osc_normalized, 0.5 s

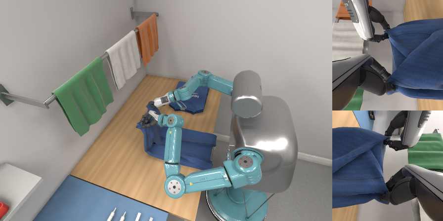R 654 -55 1016, 70 -30 -65, 58 77 27, 0, tips 13 37 125, 21 52 125, 3 51 127. L 646 106 1016, 70 32 -64, -59 76 -27, 0, tips 13 -35 125, 21 -49 125, 5 -50 127. Base. Camera 282 653 1730, 27 -67 -69, -94 -32 -6

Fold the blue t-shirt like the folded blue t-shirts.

[0.000, 0.000, 0.000, 0.000, 0.000, 0.000, 1.00, 0.000, 0.000, 0.000, 0.000, 0.000, 0.000, 0.000, 0.000, 0.000, 0.000, -0.001, -0.003, 0.000, 0.000, 0.000, 1.00, 0.000, 0.000, 0.000, 0.000, 0.000, 0.000, 0.000, 0.000, 0.000, -0.844, -0.005, 0.000]
